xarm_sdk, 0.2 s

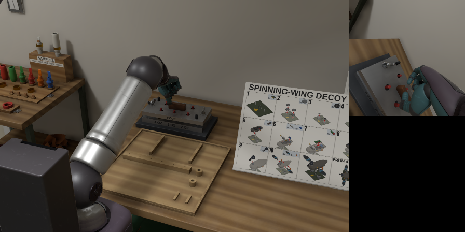R 795 47 97, 10 -33 -94, 95 31 0, 11, tips 18 29 106, 17 66 108, 6 43 74, -10 40 66, -22 40 59. Base. Camera -688 -551 943, 81 32 -49, 36 -93 -1
arm.set_servo_cartesian([794.7, 46.9, 96.8, -179.8, 20.4, 108.0])
arm.set_gripper_position(96)
arm.move_thumb(17.5, 28.6, 106.4)
arm.move_index(17.5, 65.5, 108.2)
arm.move_middle(6.0, 43.5, 74.3)
arm.move_ring(-10.0, 40.5, 66.3)
arm.move_little(-21.9, 39.8, 58.6)
base.move(0.0, 0.0, 0.0)

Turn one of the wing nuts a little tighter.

arm.set_servo_cartesian([796.1, -41.0, 103.7, -175.6, 15.8, 126.9])
arm.set_gripper_position(95)
arm.move_thumb(17.4, 28.8, 106.4)
arm.move_index(18.1, 64.7, 107.8)
arm.move_middle(5.9, 43.6, 74.6)
arm.move_ring(-10.0, 40.5, 66.4)
arm.move_little(-21.4, 39.3, 59.2)
base.move(0.1, 0.1, 0.0)
